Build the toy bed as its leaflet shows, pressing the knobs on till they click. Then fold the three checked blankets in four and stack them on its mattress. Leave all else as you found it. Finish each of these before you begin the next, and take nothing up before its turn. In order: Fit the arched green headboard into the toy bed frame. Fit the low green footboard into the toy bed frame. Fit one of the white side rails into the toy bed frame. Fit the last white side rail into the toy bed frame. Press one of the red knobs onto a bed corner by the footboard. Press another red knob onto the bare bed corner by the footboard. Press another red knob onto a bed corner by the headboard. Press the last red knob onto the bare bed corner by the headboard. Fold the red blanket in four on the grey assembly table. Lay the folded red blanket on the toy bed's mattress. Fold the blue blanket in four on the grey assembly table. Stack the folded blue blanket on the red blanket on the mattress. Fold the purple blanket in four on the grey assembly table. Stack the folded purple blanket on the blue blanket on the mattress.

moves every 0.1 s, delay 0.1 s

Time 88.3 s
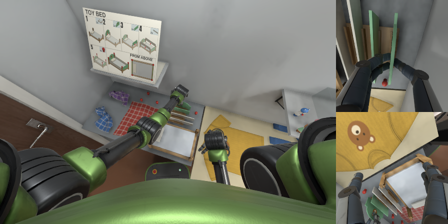C562 R559684297499600500430500429126t500425646i512574647m488574647e556639199 L523707385499600500531501595000t500508644i512491646m488491646e473630297

R499493499e501494501 L500493499e500494500
R499486499e501487501 L500486499e500487500
R499477499e501479501 L499477499e499479499
R499470499e501475501 L499469499e499475499
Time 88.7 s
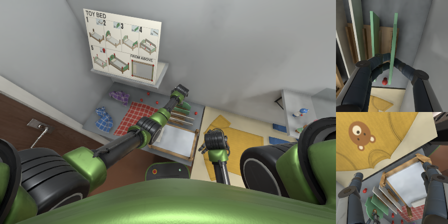C562 R564686298499600500430500428126t500425646i512574647m488574647e561642200 L528709386500600500531501595000t500508644i512491646m488491646e478632298

R499466499e501473502 L499465499e498474498
R499467499e501473502 L499466499t500477487i500520490m500520490e499473499
R499470499e500473501 L499469499e499472500
R499471499e500472501 L499471499e500472500
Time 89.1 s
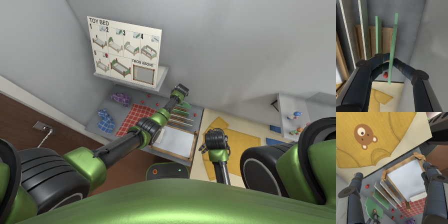C562 R564677300500600500430500428126t500425646i512574647m488574647e562636203 L528700388500600500531500595000t500508644i512491646m488491646e478627299

R499471499e500472501 L499471499e500471500
R499471499e501471501 L499471499e500471500
R499471499e501471500 L499471499e500471500
R499472499e501471500 L499471499e500471500
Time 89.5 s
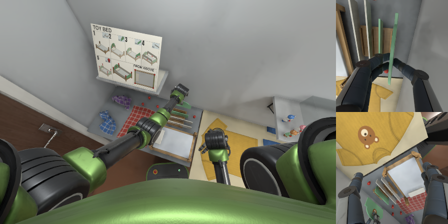C562 R567682299499600500432500427126t500425646i512574647m488574647e567640201 L529705385500600500529500596000t500508644i512491646m488491646e481631295

R499472499e500471500 L499471499e500471500
R499471499e500471500 L499470499e500471500
R499471499e500471500 L499470499e500471500
R499473499e500471500 L499472499e500470501
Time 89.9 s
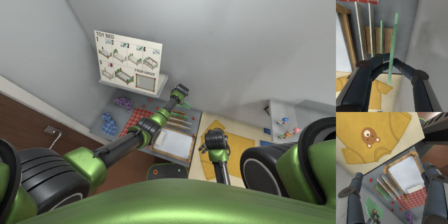C562 R563682296499600500430500429126t500425646i512574647m488574647e560640199 L528705384500600500532500595000t500508644i512491646m488491646e477631296

R499478499e501471499 L499477499e501469502
R499485498e501479499 L499485499e501477502
Le501486502
hold
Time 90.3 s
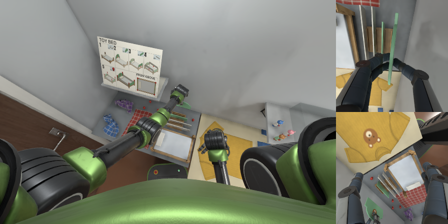C562 R564682297499600500430500429126t500425646i512574647m488574647e562638199 L528705385500600500531500595000t500508644i512491646m488491646e479628296

hold
hold
L497498494500498500500
L494499487500495500500
R499499499 L490499477500490500500
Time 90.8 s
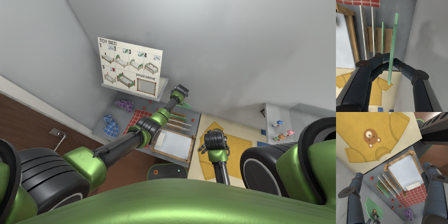C562 R561685297499600500430500429126t500425646i512574647m488574647e558640199 L525708384500600500531500595000t500508644i512491646m488491646e476631296

L486499470500487500500
L483500462499483500500
L481500457499481500500
L479500455499479500500
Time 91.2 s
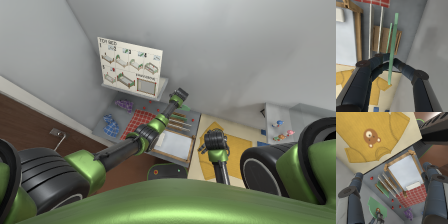C562 R561685297499600500430500429126t500425646i512574647m488574647e558640199 L522708377500600499520501598000t500508644i512491646m488491646e472638288

L479500454499479500500
L478500457499479500500
L477501460498479500500
L475501466498478500500
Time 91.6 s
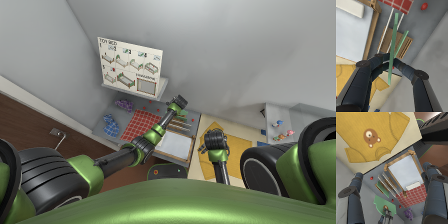C562 R561685297499600500430500429126t500425646i512574647m488574647e558640199 L516708363500600498498502600000t500508644i512491646m488491646e466645276

L475502471498478500500
L474502474499478500500t500478487
L474502476499479500500
L473502476499479500500
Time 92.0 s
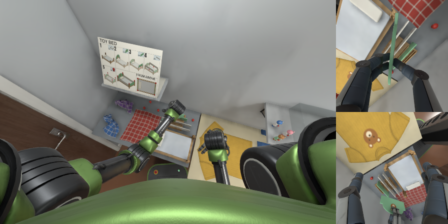C562 R561685297499600500430500429126t500425646i512574647m488574647e558640199 L508709354501600497475503597000t500508644i512491646m488491646e461649269

L473502476499479500500
L473502476499479500500
L473502476499479500500
L474502476499478500500
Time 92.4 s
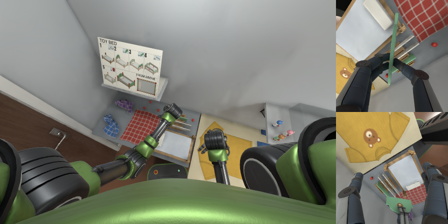C562 R561685297499600500430500429126t500425646i512574647m488574647e558640199 L500710347502600496454504589000t500508644i512491646m488491646e457651263

L474502476499478500500
L474503476499478500500
L473502477499479500500
L473502476499479500500
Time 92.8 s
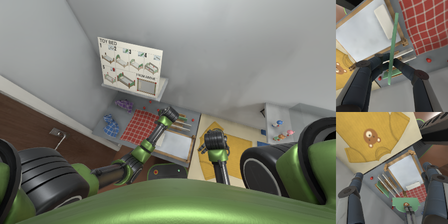C562 R561685297499600500430500429126t500425646i512574647m488574647e559640199 L493711340504600496435505576000t500508644i512491646m488491646e453653258

L473502476499479499500
L474502476499479499500
L474503476499479499500
L474503476499479499500
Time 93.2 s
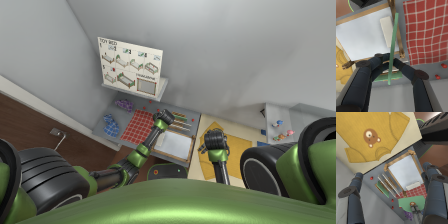C562 R561685297499600500430500429126t500425646i512574647m488574647e559640199 L485712333505600496420507559000t500508644i512491646m488491646e448654252

L474503477499479500500
L477505479499481500500t500478488i500521489m500521489
L481508483499484500500
L487512488
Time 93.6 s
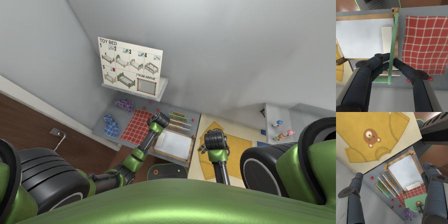C562 R561685297499600500430500429126t500425646i512574647m488574647e559640199 L477713326507600497409508540000t500508644i512491646m488491646e445654247

L493514493
L497511497500498500500
L499507499
hold
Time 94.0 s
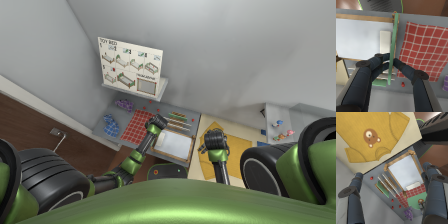C562 R561685297499600500430500429126t500425646i512574647m488574647e559640199 L474717323507600497406508532000t500508644i512491646m488491646e444655245

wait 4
L500500499
hold
hold
L500502500
L500504500
